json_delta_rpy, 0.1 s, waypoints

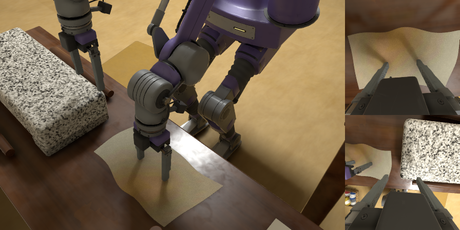R 533 -9 173, 0 0 -100, 0 -100 0, 80. L 530 206 14, 4 0 -100, -1 -100 0, 80. Camera 823 565 657, -50 -49 -71, -70 71 0

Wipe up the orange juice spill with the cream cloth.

{"right": {"position": {"x": 0.1, "y": 0.2, "z": -0.1}}, "left": {"position": {"x": -59.6, "y": 2.5, "z": -3.1}, "rotation": {"roll": -0.4, "pitch": -1.9, "yaw": 0.2}}}
